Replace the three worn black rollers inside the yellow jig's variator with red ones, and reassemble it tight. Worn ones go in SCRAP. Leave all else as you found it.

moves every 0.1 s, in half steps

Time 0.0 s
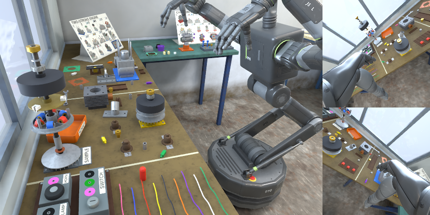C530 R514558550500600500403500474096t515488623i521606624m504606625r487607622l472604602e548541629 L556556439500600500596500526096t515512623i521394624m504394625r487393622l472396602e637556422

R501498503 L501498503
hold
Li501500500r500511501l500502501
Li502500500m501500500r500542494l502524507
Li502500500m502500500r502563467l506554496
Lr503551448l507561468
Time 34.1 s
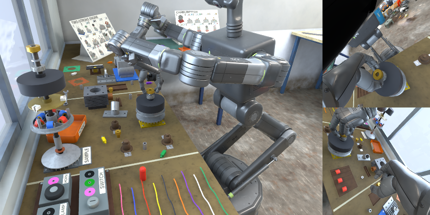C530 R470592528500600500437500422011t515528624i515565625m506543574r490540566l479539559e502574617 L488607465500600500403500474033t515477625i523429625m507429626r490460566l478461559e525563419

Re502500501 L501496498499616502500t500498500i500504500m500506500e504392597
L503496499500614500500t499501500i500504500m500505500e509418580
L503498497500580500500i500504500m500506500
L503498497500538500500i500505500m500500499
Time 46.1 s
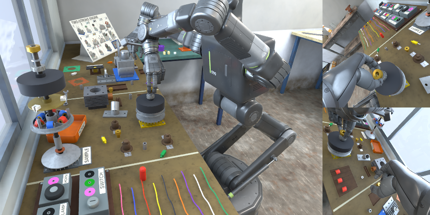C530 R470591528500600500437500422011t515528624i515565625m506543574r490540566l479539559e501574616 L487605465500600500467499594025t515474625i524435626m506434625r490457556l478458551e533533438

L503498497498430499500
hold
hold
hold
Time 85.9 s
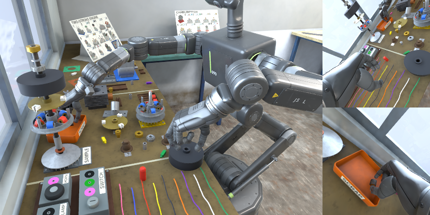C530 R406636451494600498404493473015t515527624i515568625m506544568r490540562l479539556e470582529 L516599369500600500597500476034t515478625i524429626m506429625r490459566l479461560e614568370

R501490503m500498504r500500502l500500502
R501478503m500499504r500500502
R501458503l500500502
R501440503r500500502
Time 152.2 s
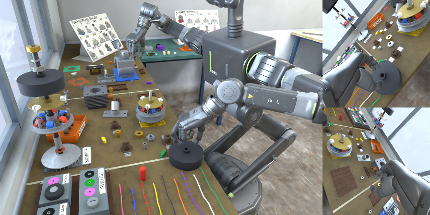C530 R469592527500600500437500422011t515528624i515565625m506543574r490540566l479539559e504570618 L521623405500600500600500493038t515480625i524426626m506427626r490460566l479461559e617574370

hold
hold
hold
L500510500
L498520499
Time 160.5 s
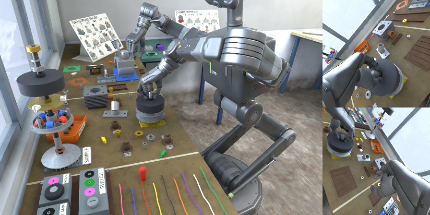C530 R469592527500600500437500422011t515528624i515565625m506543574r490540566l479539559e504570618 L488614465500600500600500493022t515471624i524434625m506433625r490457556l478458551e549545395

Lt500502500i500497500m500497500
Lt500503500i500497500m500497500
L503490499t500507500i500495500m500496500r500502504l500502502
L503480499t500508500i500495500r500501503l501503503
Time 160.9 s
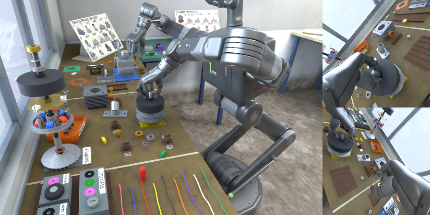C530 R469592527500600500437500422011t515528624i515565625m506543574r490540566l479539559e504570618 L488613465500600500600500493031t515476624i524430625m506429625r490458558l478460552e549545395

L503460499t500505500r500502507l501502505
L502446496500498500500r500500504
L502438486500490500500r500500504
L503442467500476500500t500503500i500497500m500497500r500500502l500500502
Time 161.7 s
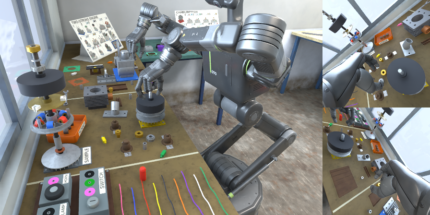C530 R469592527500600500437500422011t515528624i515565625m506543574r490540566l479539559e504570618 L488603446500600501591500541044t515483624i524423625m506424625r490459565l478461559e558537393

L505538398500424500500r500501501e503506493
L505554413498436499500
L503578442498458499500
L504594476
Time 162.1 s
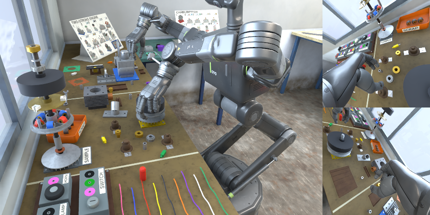C530 R469592527500600500437500422011t515528624i515565625m506543574r490540566l479539559e504570618 L489616431500600500570499572044t515483624i524423625m506424625r490460566l478461560e556541392

L504594495e465544500
L504580500e471536503
L503554499499500502500
L503534499
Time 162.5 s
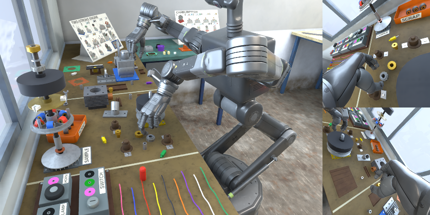C530 R469592527500600500437500422011t515528624i515565625m506543574r490540566l479539559e504570618 L489630431500600500569500572044t515483624i524423625m506424625r490460566l478461560e551548391

L502514501
L502504501
hold
hold
L503508499
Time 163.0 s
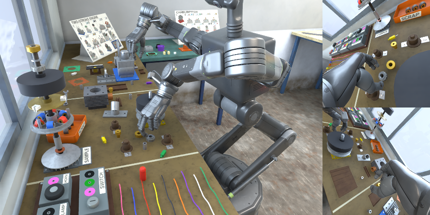C530 R469592527500600500437500422011t515528624i515565625m506543574r490540566l479539559e504570618 L489632431500600500569500572044t515483624i524423625m506424625r490460566l478461560e550550392

L503520499
L503532499
L503534499
L503526499
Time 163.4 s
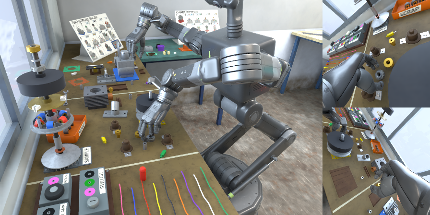C530 R469592527500600500437500422011t515528624i515565625m506543574r490540566l479539559e504570618 L489638431500600500569500572044t515483624i524423625m506424625r490460566l478461560e548553391

L503514499t500497500i500503500m500502500
L501506498t500495500i500505500m500504500
L503504499m500504500
Lt500496500i500505500m500504500
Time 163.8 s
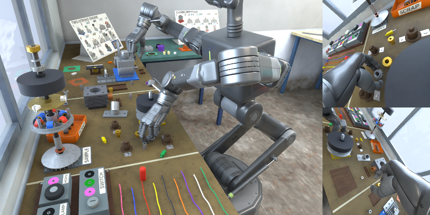C530 R469592527500600500437500422011t515528624i515565625m506543574r490540566l479539559e504570618 L489640431500600500569500572036t515479624i524428625m506428625r490460566l478461560e547555391

Lt500497500i500505500m500504500
Lt500497500m500504500
Lt500497500i500505500m500504500
Lt500496500i500505500m500504500
Li500505500m500504500
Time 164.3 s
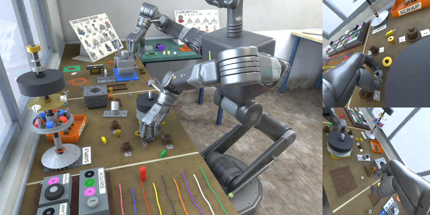C530 R469592527500600500437500422011t515528624i515565625m506543574r490540566l479539559e504570618 L489639431500600500569500572028t515476624i524433626m506432625r490460566l478461560e547555391

Lt500499500i499501500m501500500
Lt501494499i499503499m500502499r500500499l501500499
Lt501488497i499505498m500504498r500500497l501500497
L503494499t501485497i499507498m499506498
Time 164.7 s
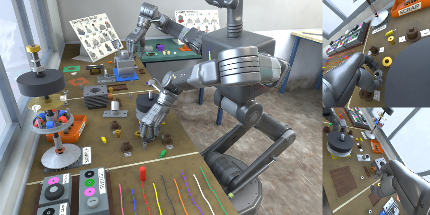C530 R469592527500600500437500422011t515528624i515565625m506543574r490540566l479539559e504570618 L489639431500600500569500572026t515475624i524434625m506433625r490460564l479461558e547555391

L503486499r500500497l501500497e502484505
L501468498t501486497i499508498m500507498r500500497l501499497e508478501
L502448501e516466503
L503426499r500500497l500500498
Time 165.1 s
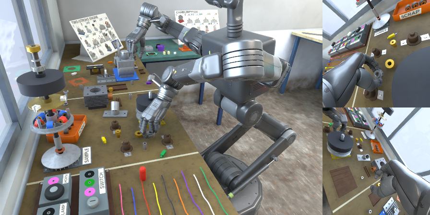C530 R469592527500600500437500422011t515528624i515565625m506543574r490540566l479539559e504570618 L489633431500600500569500572025t515474624i524434625m506433625r490460561l479460555e549551392

L503406499r500500497l500500498
L501390498
L502386501r500499498l500499498e536446507
L501396518e522446520
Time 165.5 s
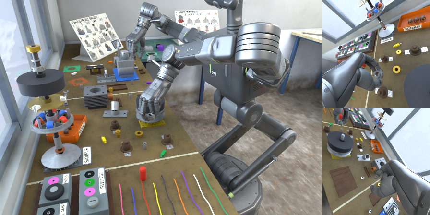C530 R469592527500600500437500422011t515528624i515565625m506543574r490540566l479539559e504570618 L489612431500600500569500572025t515474624i524435625m506433625r490459558l479460552e556542392

L499414548
L499442578r499499499l500499499
L497462599
L497472608
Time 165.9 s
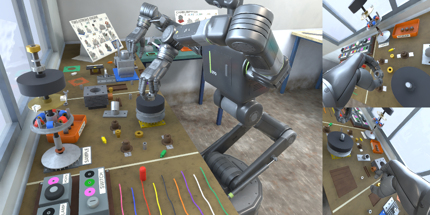C530 R469592527500600500437500422011t515528624i515565625m506543574r490540566l479539559e504570618 L488602447500600500569500572025t515474624i524435625m506433625r490458557l478459551e553534401

L497476610r500499499e449476583
L498486595e458480578
L501502570
L502514540
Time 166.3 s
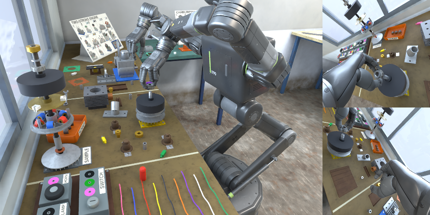C530 R469592527500600500437500422011t515528624i515565625m506543574r490540566l479539559e504570618 L487600464500600500569500572025t515474624i524435625m506433625r490458556l478459551e544530415

L502522516
L502518501
hold
L503500499
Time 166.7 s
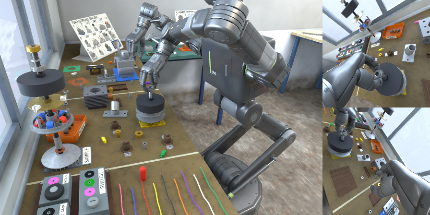C530 R469592527500600500437500422011t515528624i515565625m506543574r490540566l479539559e503570617 L487603465500600500569500572025t515474624i524435625m506433625r490458556l478459551e542531416

hold
hold
L503504499
L503512497
L503520497
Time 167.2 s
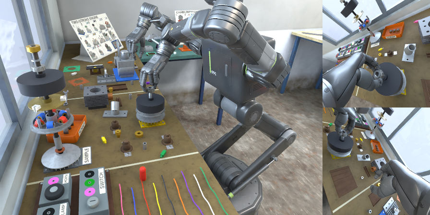C530 R469592527500600500437500422011t515528624i515565625m506543574r490540566l479539559e504570618 L487605465500600500569500572025t515474624i524435625m506433625r490458556l478459551e541532416

L503522499
L503524499
L503522499
L503516499t503486496
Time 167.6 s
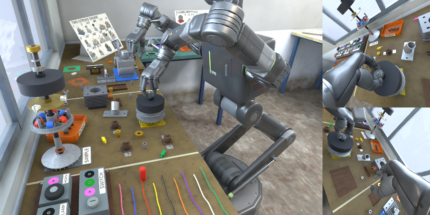C530 R469592527500600500437500422011t515528624i515565625m506543574r490540566l479539559e504570618 L487610465500600500570500572025t515474624i524435625m506433625r490458556l478459551e540534416

L503512499
hold
hold
L503498499
hold
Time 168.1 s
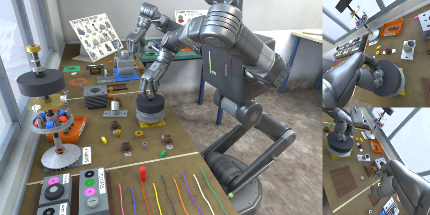C530 R469592527500600500437500422011t515528624i515565625m506543574r490540566l479539559e504570617 L487611465500600500569500572026t516475624i524434625m506434625r490458556l478459551e539535417

hold
L503500499t500493499i499504499m500503499
Lt499500500i500501500m500501500
L503502499t500501500i500499500m500499500
Lt500501500i500498500m500498500
Lt501501500i500497500m500497500
L503498499t500502500i500497500m500497500
L503488499t500507500i500492500m500493500r500500503l500501502
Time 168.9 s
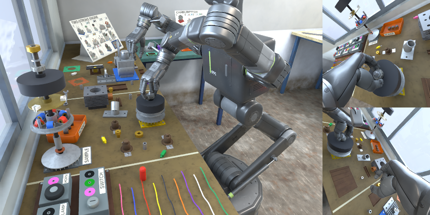C530 R469592527500600500437500422011t515528624i515565625m506543574r490540566l479539559e504570617 L487612465500600500569500572031t516477624i524431626m506431625r490458556l478459551e539535417

L503476499t499506500r500501504l500502505
L503456499t499503500r500503504e514480502
L501444494500504500500i499499500r500501505e523474497
L492448473500522500500r500501505l501500502
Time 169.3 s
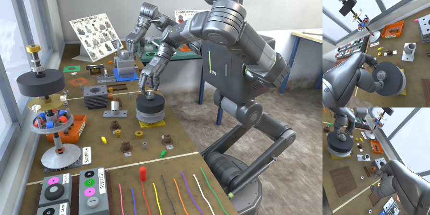C530 R469592527500600500437500422011t515528624i515565625m506543574r490540566l479539559e504570618 L487605464500600500570500571042t515482624i524425625m506425625r490460561l478461556e542532416

L484468445500546500500t500501500i500499500m500499500
L475496417500570500500i500499500l501500502
L467518399500586500500r500500502l500500502e571566369
L467536394500590500500e573578381
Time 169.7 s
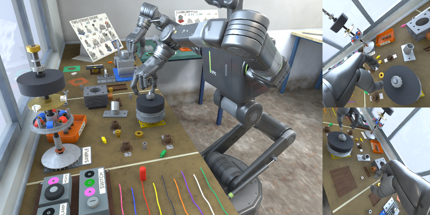C530 R469592527500600500437500422011t515528624i515565625m506543574r490540566l479539559e504570617 L482603451501600500593499537044t515483624i524424625m506424625r490460565l479461558e552539397

L468546402501586503500e565582404
L479570432501560503500
L490594463499534502500
L498600488
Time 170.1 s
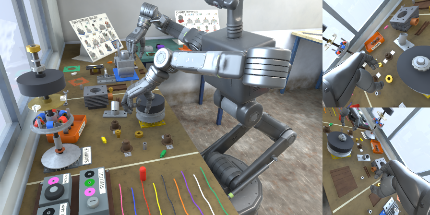C530 R469592527500600500437500422011t515528624i515565625m506543574r490540566l479539559e504570618 L477616436500600500600500495044t515483624i524424625m506424625r490460566l478461559e560553383

L502590496
L503566499e485530500
L504542500
L503518499
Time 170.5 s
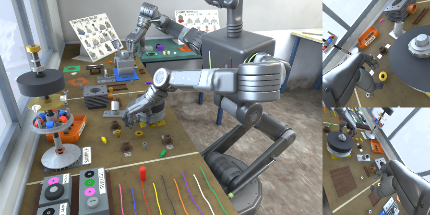C530 R469592527500600500437500422011t515528624i515565625m506543574r490540566l479539559e504570618 L477630436500600500600500493044t515483624i524424625m506424625r490460566l478461559e558560382

hold
hold
hold
L503508499
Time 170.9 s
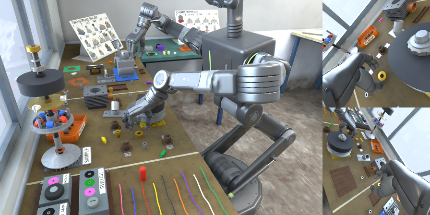C530 R469592527500600500437500422011t515528624i515565625m506543574r490540566l479539559e504570618 L477631436500600500600500493044t515483624i524424625m506424625r490460566l478461559e558561382

L503518499
L503530499
L503534499
L503528499
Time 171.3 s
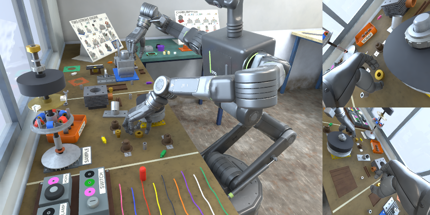C530 R469592527500600500437500422011t515528624i515565625m506543574r490540566l479539559e504570618 L477637436500600500600500493044t515483624i524424625m506424625r490460566l478461559e557564382

L502516501t500497500i500503500m500503500
L502506501t500495500i500505500m500505500
Lt500495500i500505500
L503500499t500495500i500505500m500505500
